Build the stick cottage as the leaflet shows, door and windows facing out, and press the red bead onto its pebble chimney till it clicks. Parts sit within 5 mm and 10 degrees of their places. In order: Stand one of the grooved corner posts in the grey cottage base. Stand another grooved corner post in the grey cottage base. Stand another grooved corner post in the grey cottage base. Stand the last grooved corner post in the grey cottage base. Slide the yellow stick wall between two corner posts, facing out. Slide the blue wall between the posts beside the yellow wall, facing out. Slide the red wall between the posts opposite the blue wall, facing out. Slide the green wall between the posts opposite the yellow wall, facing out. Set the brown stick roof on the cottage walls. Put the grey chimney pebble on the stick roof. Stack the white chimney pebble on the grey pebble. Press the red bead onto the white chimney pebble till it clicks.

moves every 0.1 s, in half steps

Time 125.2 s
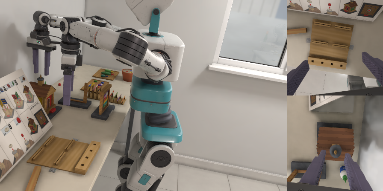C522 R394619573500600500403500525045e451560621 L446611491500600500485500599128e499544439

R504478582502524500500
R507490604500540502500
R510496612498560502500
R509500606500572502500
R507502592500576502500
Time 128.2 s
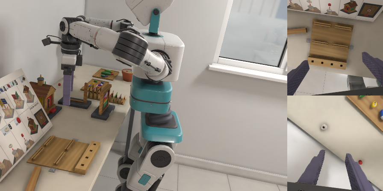C522 R403635704483598503530508405049e489567692 L446611491500600500485500599128e499544439

R506550570490568507500
R503558562490560505500
R505566552492548502500
R502570540494534502500e484510491 Le502500500
R501578528496522504500e481510489
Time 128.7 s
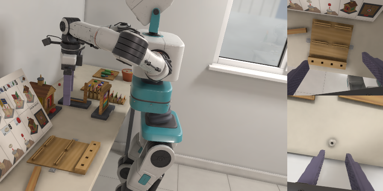C522 R404652719481598503484500401049e486571691 L446611492500600500485500599128e499544439

R499568518500514504500
R500556508
R500532502
R500512500500500500500
hold
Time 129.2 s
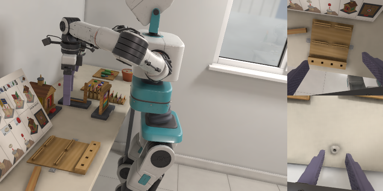C522 R404662720481598504480500402049e484575689 L446611491500600500485500599128e499544439

R500500500
hold
R500504500500498500492
R500508500500494500500
R500514502500490500500
R500520504500488500500
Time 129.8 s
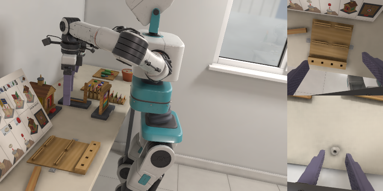C522 R404665720481598503485500401044e483577689 L446611491500600500485500599128e499544439

R500526502500492500500
R500530500500496500500
R500524500
R498512500
hold
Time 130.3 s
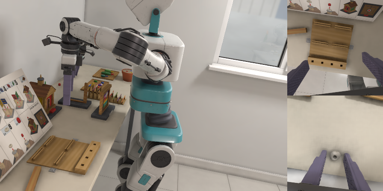C522 R404670721480598502488500401041e481581687 L446611491500600500485500599128e499544439

hold
R502500500500500500460
hold
hold
hold
hold
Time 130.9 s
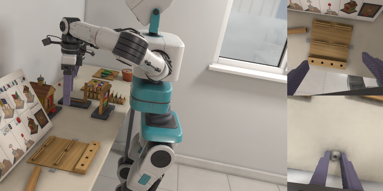C522 R404670721480598502488500401024e481580687 L446611491500600500485500599128e499544439

hold
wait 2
R500482500
R498462498
R500440494500498500500
R499424486502492498500
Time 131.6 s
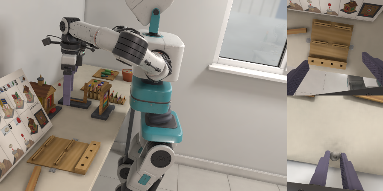C522 R404660720480598503489500401024e484576689 L446611491500600500485500599128e499544439

R499418476502488496500
R498420466502482496500
R498424456502476496500
R497428444502470496500
R496434432502462494500
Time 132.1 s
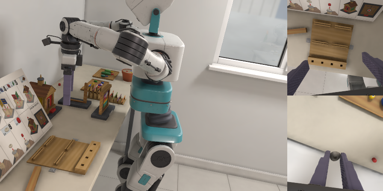C522 R403639708483599501512503401024e488566691 L446611491500600500485500599128e499544439

R494438422502454492500
R493444410502450492500e485466485
R493450402502450494500e483470485
R493456394502446494500e479476481
R492460384500442494500
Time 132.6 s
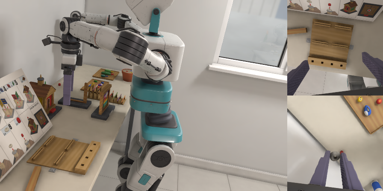C522 R402625682490599497558503418024e484559688 L446611492500600500485500599128e499543439

R492464378500440494500
R492470376500440494500
R491476374498440494500
R491480374496442496500
R491484374496442496500
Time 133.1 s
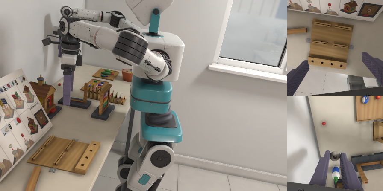C522 R399618647498600492593499462024e473554677 L446611491500600500485500599128e499544439

R491486372494440496500
R491490372494440498500e453490434
R489492372492440500500
R490492374492442500500
R491496372490442501500
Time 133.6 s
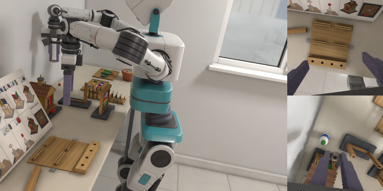C522 R397615612506599487598496519024e460553658 L446611491500600500485500599128e499544439

R491498372490444501500
R489498372492450500500
R489500372494462500500
R490500378494472502500
R491500396496482502500
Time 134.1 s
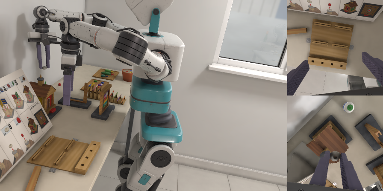C522 R395615578512598484584499554024e452556629 L446611491500600500485500599128e499544439

R494502420498492502500
R496510456
R495516486
R498512500
R500506500
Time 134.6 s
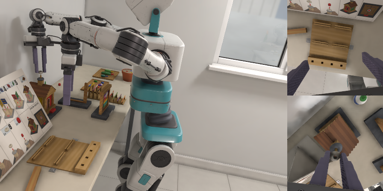C522 R394618570511598484583500556024e452559617 L446611492500600500485500599128e499544439

R500500500
hold
hold
R500504502
R500506504
R500508504
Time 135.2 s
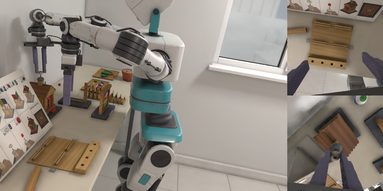C522 R394618570511598484583500556024e451559618 L446611491500600500485500599128e499544439

R498510502
R500512500
R500510500
R500510502
R500510500
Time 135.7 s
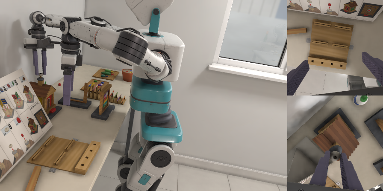C522 R394621571511598484583500556024e451560619 L446611491500600500485500599128e499544439

R500510500
R500510500
R500510500
R500508500
hold
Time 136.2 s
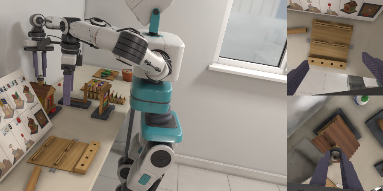C522 R394624571511598484583499556024e451562620 L446611491500600500485500599128e499544439

R500502500
hold
hold
R500502500498500500515
hold
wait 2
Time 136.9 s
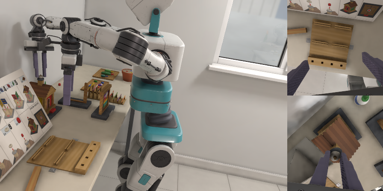C522 R394624571511598483583500556024e451562621 L446611492500600500485500599128e499544439

hold
hold
R500490500
R500476500
R498464506
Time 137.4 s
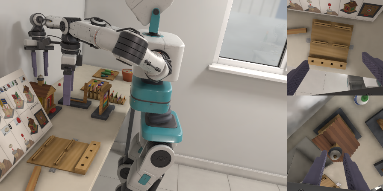C522 R394622571511598483583500556039e451561620 L446611491500600500485500599128e499544439

R499458516
R500464540502504500500
R500478576502512500500
R497490604504526500500
R496498618504540500500
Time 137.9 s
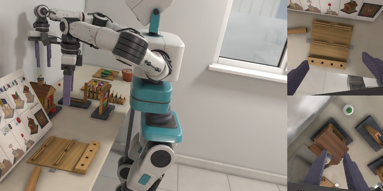C522 R393614586509598484588499547039e452556634 L446611491500600500485500599128e499544439

R498502620504548500500
R498506622506552500500e531488595
R496510622506556500500
R496514620504556502500
R496520618502556502500
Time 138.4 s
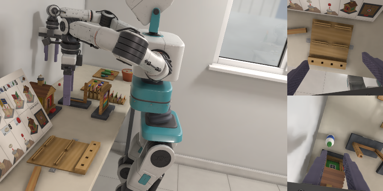C522 R392616619500599485600499499039e461554660 L446611491500600500485500599128e499544439

R496526616500556502500
R496532610500552502500
R497538600500550500500
R497546592500548500500
R496554584498546502500
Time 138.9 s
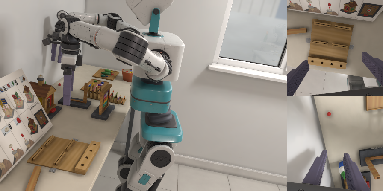C522 R391626648492599487587500451039e470559675 L446611491500600500485500599128e499544439

R498560574498544502500
R497566564498542502500
R497572552498538502500
R498578542498532502500e513526513
R500582530498524502500e502526506
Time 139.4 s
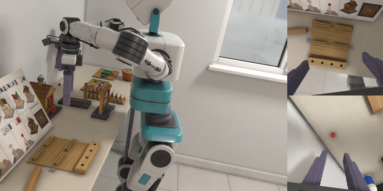C522 R391645665486598489563500422039e474566681 L446611491500600500485500599128e499544439

R499584520498516502500
R499574510498508502500
R500554504500504502500
R500530500
hold
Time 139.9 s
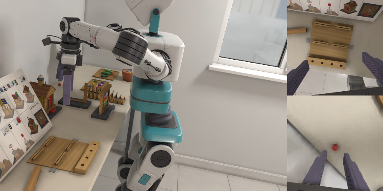C522 R391662668484598489556500417039e473573681 L446611492500600500485500599128e499544439

hold
R500500500
hold
R500504502500500500491
R502512504
R502522504
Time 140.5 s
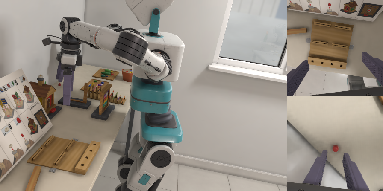C522 R391663668483598489556500417030e473574681 L446611491500600500485500599128e499544439

R502530504
R502530502
R500526502
R500518500
R500508500
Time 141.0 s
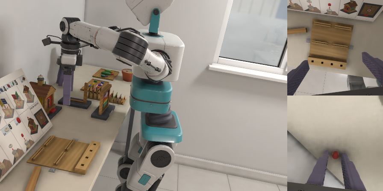C522 R391670669484598489556500417030e473577680 L446611491500600500485500599128e499544439

hold
R500500500500500500470
hold
hold
hold
hold
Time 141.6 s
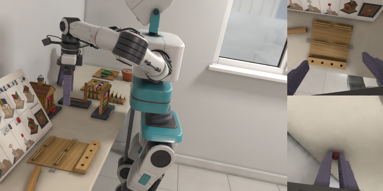C522 R391670669484598489556500417015e473577680 L446611491500600500485500599128e499544439

hold
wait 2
R500484500
R500464498
R500438496500496498500
R500418492500492498500
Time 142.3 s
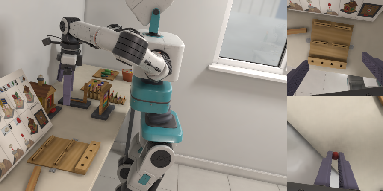C522 R391660668484598489558500418015e474574681 L446611491500600500485500599128e499544439

R501408480500488498500
R500406470502482498500
R502412462502478498500
R502422454500476498500
R501428442500472498500
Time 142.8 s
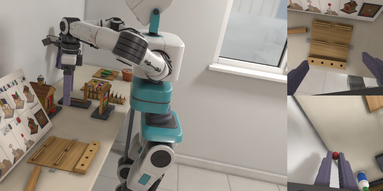C522 R392637658487598487572500431015e474564680 L446611491500600500485500599128e499544439

R502430432502470498500e485464477
R502438420502470500500e483464473
R501444412500470500500
R503452402500468498500
R501458394500466498500
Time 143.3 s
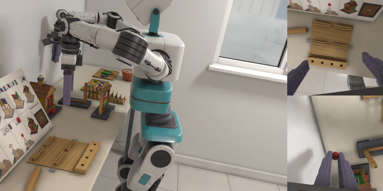C522 R392621634492599485589500455015e469556672 L446611492500600500485500599128e499544439

R502466386498466498500
R502474382498466500500
R502482380498464500500
R502486380498464500500
R502490378496466500500
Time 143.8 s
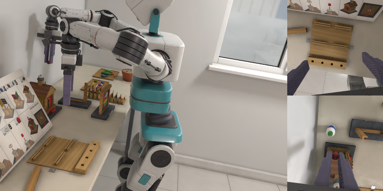C522 R393615602499598482599499487015e459553655 L446611491500600500485500599128e499544439

R502494378496468502500
R502498380498472502500
R502500384498480500500
R501500402498488500500
R500502428498494502500
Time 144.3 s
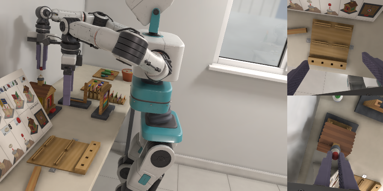C522 R393614572502598481600499507015e452554631 L446611491500600500485500599128e499544439

R500510462
R499516488
R498512500
hold
R500500500
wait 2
R500502502
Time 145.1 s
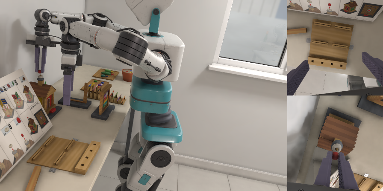C522 R393617569502598480600500507015e452556627 L446611491500600500485500599128e499544439

R502504504
R502504508
R500504508
R500504506
R502506502
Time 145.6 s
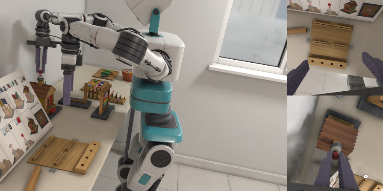C522 R394618570502598480600500507015e452556629 L446611491500600500485500599128e499544439

R502506502
R500506500
R498506500
R500506500
R500506500
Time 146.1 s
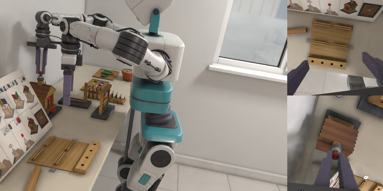C522 R394620570502598480600500507015e452557630 L446611491500600500485500599128e499544439

R500506500
R500504500
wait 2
R500502500
R500504500
R500506500
R500510500
R500512500
R500514500
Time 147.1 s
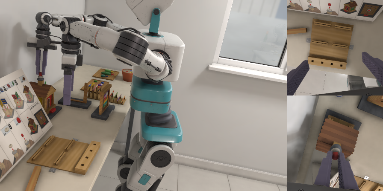C522 R394620570501598480600500507015e452557630 L446611491500600500485500599128e499544439

R500518502
R500520502
R500522502
R500522500
R500522500
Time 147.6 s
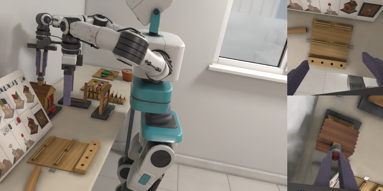C522 R394622570501598480600500507015e452558631 L446611491500600500485500599128e499544439

R500522500
R500522502
hold
hold
R500510500
R500498500
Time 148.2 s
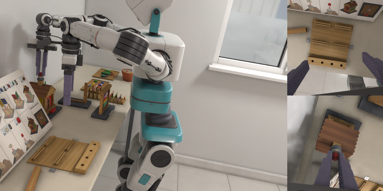C522 R394622570501598480600500507015e452558631 L446611491500600500485500599128e499544439

R500496500
hold
hold
hold
hold
R500502500
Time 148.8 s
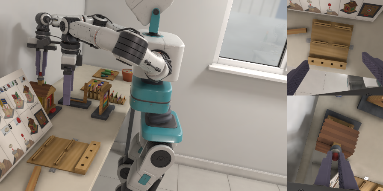C522 R394621570502598480600500507015e452558630 L446611491500600500485500599128e499544439

R500504500500500500515
hold
hold
hold
R500498502
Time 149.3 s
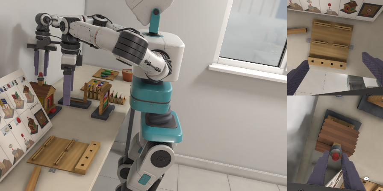C522 R394622570502598480600500507030e452558630 L446611491500600500485500599128e499544439

R500482500
R502464500
R516446505
R533436512500500500536e516456533
R563446527
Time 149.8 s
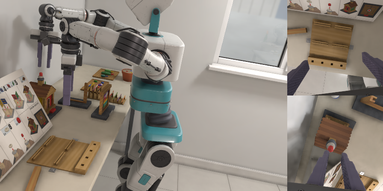C522 R399609572501598480600500507030e453551633 L446611491500600500485500599128e499544439

R590464537500500498540
R604480541
R604492539
R578506530
R543516518500500498500
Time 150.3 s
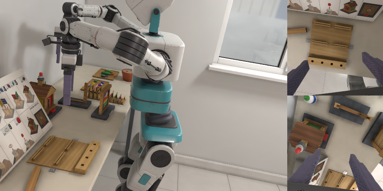C522 R423606582501598480600500507070e463545657 L446611492500600500485500599128e499544439

R518516507
hold
hold
hold
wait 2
R500502498
